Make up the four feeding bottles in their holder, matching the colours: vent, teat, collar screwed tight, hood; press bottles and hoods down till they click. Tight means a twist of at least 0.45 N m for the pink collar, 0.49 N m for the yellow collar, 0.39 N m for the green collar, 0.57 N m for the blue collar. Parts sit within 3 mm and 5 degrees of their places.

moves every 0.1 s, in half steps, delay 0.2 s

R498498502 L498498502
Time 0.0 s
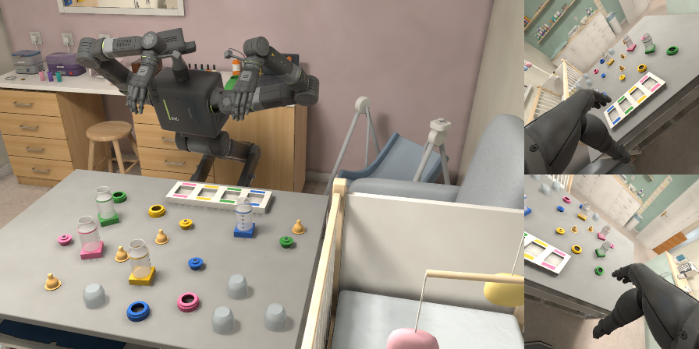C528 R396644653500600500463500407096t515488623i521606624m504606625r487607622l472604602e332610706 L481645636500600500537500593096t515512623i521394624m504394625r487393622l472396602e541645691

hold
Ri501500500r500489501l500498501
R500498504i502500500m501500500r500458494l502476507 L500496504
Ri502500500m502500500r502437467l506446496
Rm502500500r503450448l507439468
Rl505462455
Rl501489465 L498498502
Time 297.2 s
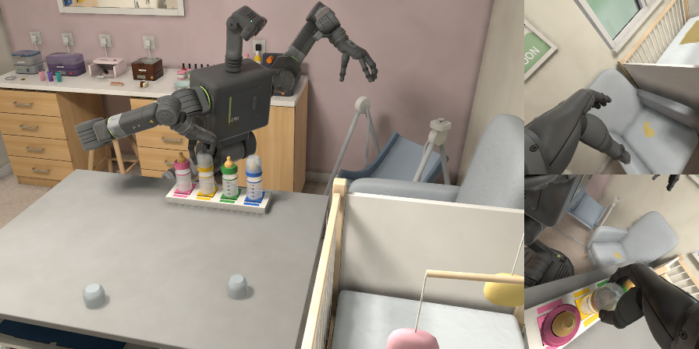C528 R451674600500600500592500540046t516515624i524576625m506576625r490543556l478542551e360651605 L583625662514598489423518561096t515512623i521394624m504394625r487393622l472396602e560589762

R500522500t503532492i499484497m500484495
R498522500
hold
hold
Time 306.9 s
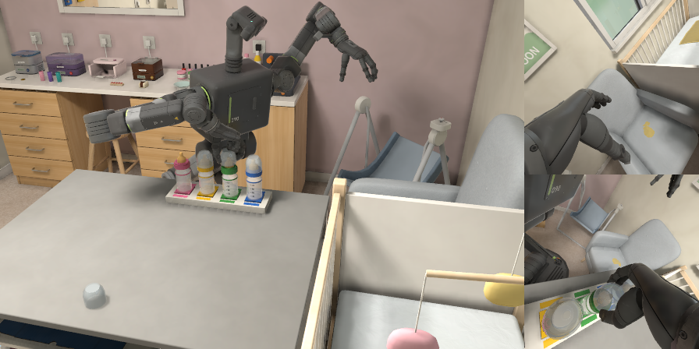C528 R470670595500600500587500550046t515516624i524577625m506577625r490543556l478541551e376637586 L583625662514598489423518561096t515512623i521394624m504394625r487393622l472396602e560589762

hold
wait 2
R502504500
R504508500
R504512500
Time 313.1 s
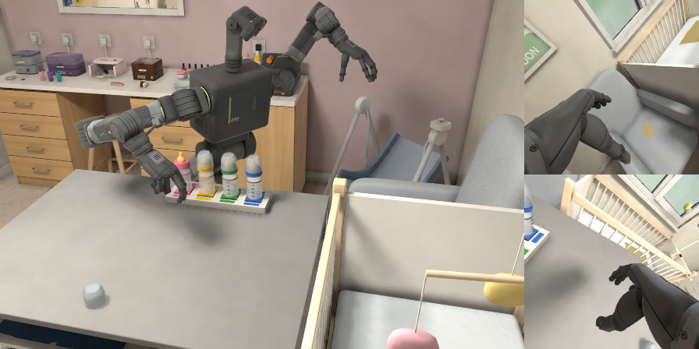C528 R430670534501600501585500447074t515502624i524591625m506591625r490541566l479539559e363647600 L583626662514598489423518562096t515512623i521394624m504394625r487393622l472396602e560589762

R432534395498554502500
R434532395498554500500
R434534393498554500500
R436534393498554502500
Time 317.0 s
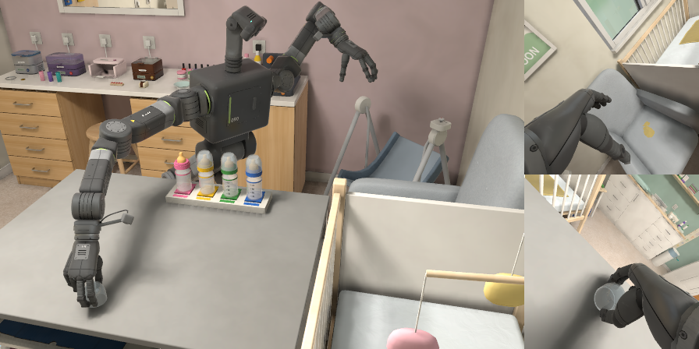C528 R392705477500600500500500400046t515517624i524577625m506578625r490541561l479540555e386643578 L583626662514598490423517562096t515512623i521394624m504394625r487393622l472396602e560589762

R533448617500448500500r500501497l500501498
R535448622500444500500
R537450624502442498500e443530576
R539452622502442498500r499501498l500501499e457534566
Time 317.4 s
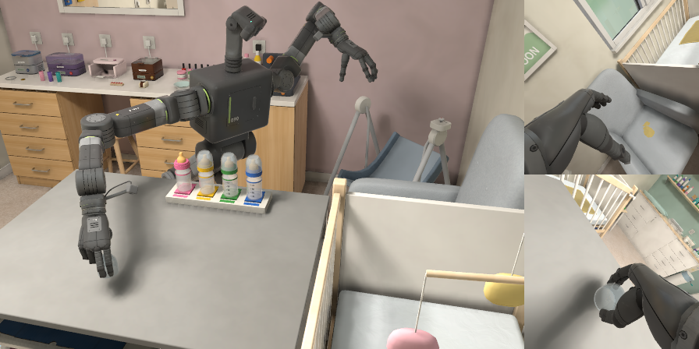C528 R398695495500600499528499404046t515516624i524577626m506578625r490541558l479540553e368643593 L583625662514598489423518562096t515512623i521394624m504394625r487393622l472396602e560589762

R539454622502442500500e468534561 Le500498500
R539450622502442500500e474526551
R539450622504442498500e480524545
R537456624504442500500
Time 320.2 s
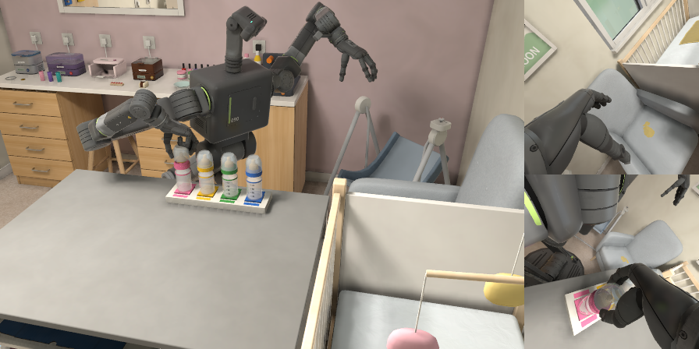C528 R430669605500600500588500547046t515516624i524577626m506578625r490542556l478542551e353660623 L583625662514598489423518561096t515512623i521394624m504394625r487393622l472396602e560589762

hold
R502504500
R502510500
R502514500
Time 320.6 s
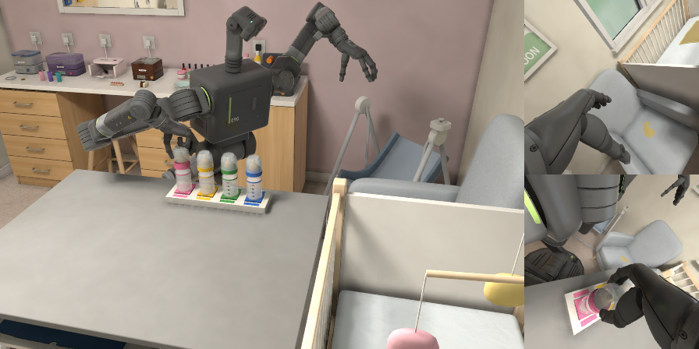C528 R430670605500600500588500547046t515516624i524577626m506578625r490542556l478542551e353660623 L583625662514598489423518561096t515512623i521394624m504394625r487393622l472396602e560589762

R502514498
R502510498
R500508500
R500506500
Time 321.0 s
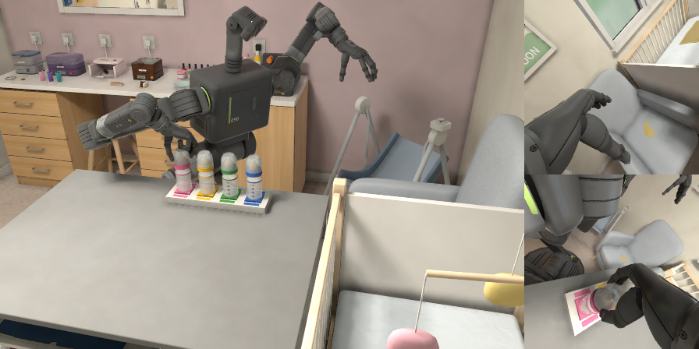C528 R430672605500600500588500547046t515517624i524577626m506578625r490542556l478542551e353660624 L583625662514598489423518561096t515512623i521394624m504394625r487393622l472396602e560589762

hold
R502502498
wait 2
R502506498t502531492i498484497m499485496r500501500
R500512500
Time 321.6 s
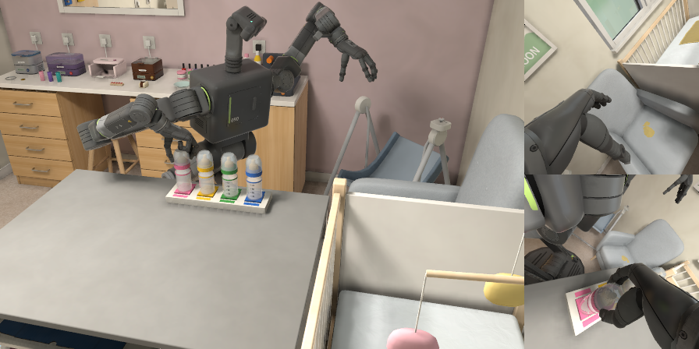C528 R430673605500600500588500547046t515516624i524577626m506578625r490542556l478542551e353660625 L583625662514598489423518561096t515512623i521394624m504394625r487393622l472396602e560589762

R500516500t502532492
R500520500t503532491e500510512
R500522498e500510510
Re500508510
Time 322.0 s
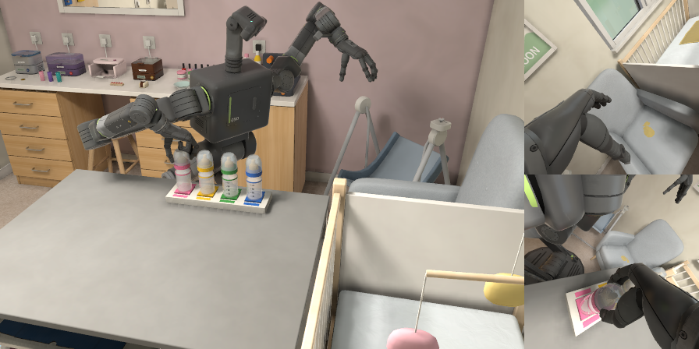C528 R430674605501600500588500547046t515516624i523577625m505577625r490543556l478542551e353661626 L583625662514598489423518561096t515512623i521394624m504394625r487393622l472396602e560589762

hold
R500520498
hold
hold
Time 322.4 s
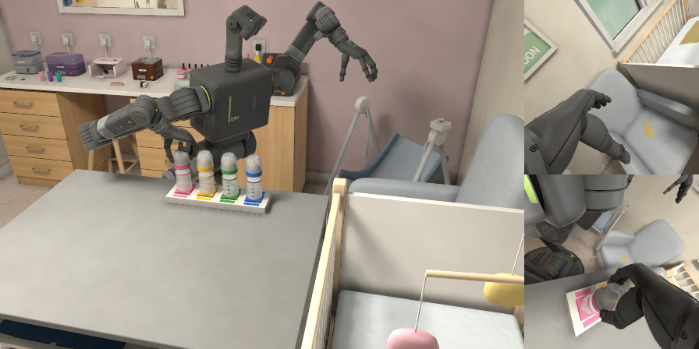C528 R430674605501600500588499547046t515516624i523576625m505577624r490543556l478542551e353661626 L583626662514598489423518561096t515512623i521394624m504394625r487393622l472396602e560589762

R500506498t501517498i499492499m500493499
R500494498t500501500i500500501m500500501
R500494498t500499500i500501500m500501500
R500494498t500499500i500501500m500501500
R500490500t500498499i500501499m500501499
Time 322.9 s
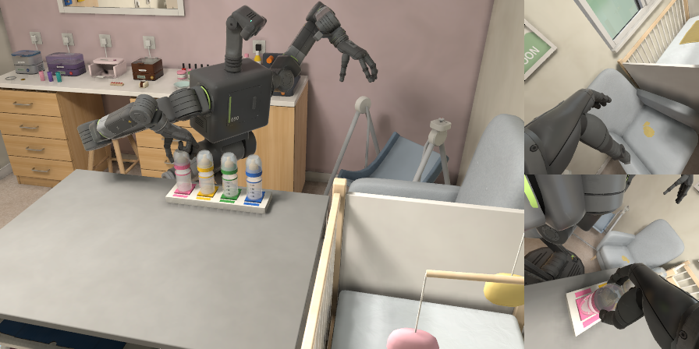C528 R430673605500600500588500547049t515514624i524578626m505578625r490543556l478542551e353661625 L583626662514598489423517561096t515512623i521394624m504394625r487393622l472396602e560589762

R502482500t500498500i500502500m500502500
R502456500t500492500i500508500m500509500r500499502l501498502
R504430502t500490500i500512500m501513500r500498506l501498503e512480454
R508404512t500492500m501509500r500500505l500498506e519474435
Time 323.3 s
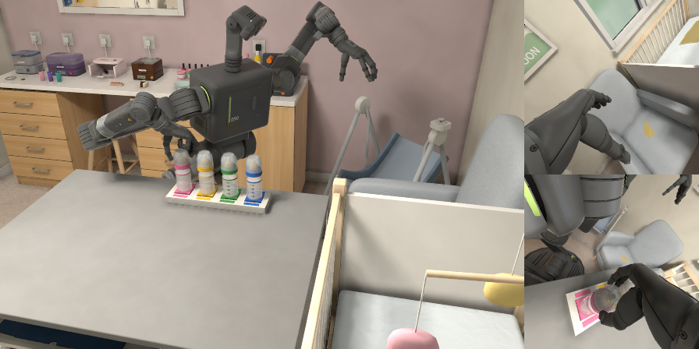C528 R430671605500600500588500547053t515512624i524580625m505581625r490543556l478542551e353660625 L583625662514598489423518561096t515512623i521394624m504394625r487393622l472396602e560589762

R513390525m501503500r500499503
R517392535i500501500r500500502
R518406539r500500502l501500502
R513434531r500500502l501500502
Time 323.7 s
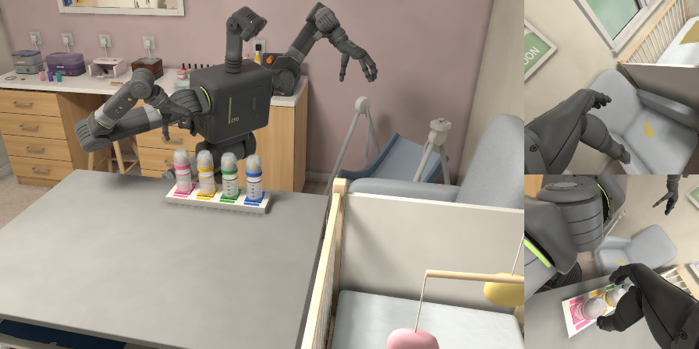C528 R431651609500600500588500547073t515503624i524591625m506591625r490541562l478539557e356655613 L583625662514598489423518561096t515512623i521394624m504394625r487393622l472396602e560589762

R509460520r500500502
R506482508r500500502
hold
Rr500499501
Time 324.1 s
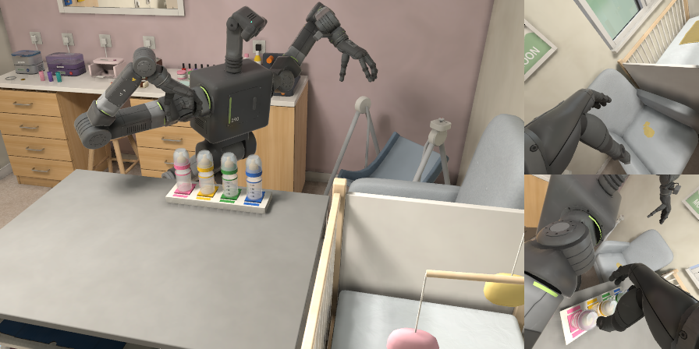C528 R433639614500600500588500547073t515503624i524591625m506591625r490541564l479539559e361647603 L583625662514598489423518561096t515512623i521394624m504394625r487393622l472396602e560589762

Rr500499501
hold
hold
hold
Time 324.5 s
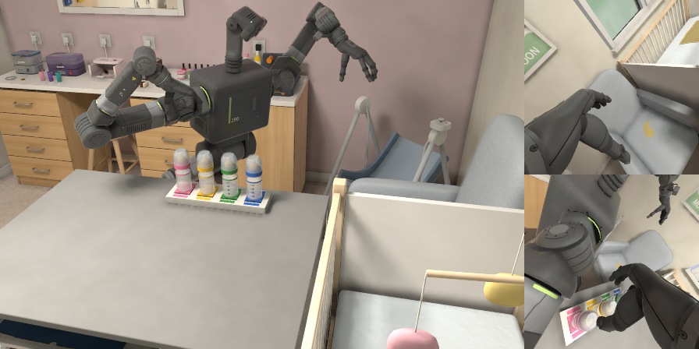C528 R433639614500600500588500547073t515503624i524591625m506591625r490540566l479539559e362646602 L583625662514598489423518561096t515512623i521394624m504394625r487393622l472396602e560589762

hold
hold
hold
hold
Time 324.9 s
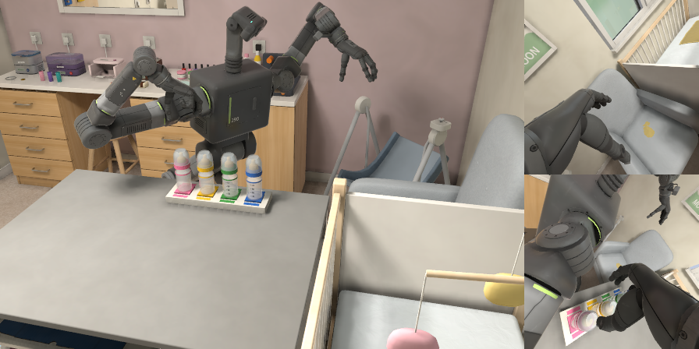C528 R433639614500600500588500547073t515503624i524591625m506591625r490540566l479539559e362646602 L583625662514598489423518561096t515512623i521394624m504394625r487393622l472396602e560589762

done
